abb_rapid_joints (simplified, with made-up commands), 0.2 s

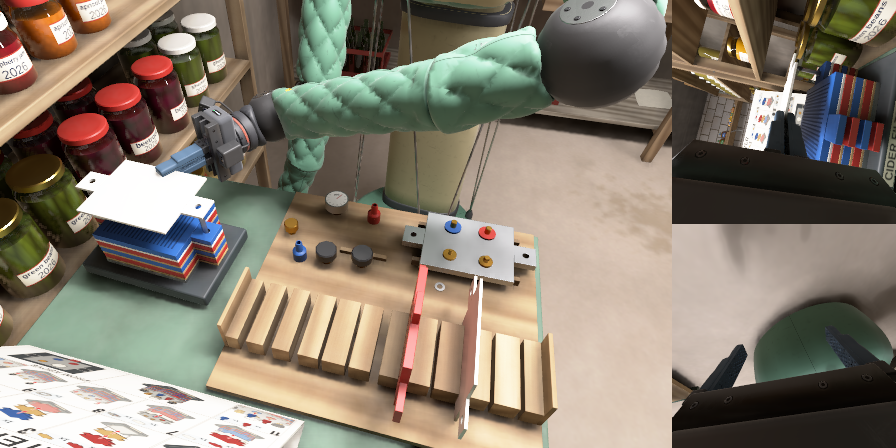R joints 24 -4 126 29 106 48 7, 267 -297 198, -36 34 -87, -87 -46 18, 110. L joints 77 4 -118 98 -24 -80 -154, 730 -280 987, 92 -40 0, 0 0 -100, 3. Torso joints 814. Base. Camera 1115 158 1441, -62 -25 -74, -37 93 -1
T_ROB_R: MoveAbsJ [23.6,-4.5,125.8,29.4,105.6,47.6,7.4], v10, fine, tool0;
T_ROB_R: g_MoveTo 110.0;
T_ROB_L: MoveAbsJ [76.8,3.7,-118.5,98.4,-24.3,-80.2,-153.5], v10, fine, tool0;
T_ROB_L: g_MoveTo 2.7;
Set_torso [813.9];
Set_base [0.0,0.0,0.0];

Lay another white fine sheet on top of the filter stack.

T_ROB_L: MoveAbsJ [76.7,3.6,-118.5,98.2,-24.4,-80.2,-153.4], v10, fine, tool0;
T_ROB_L: g_MoveTo 0.2;
Set_base [0.0,0.1,0.0];
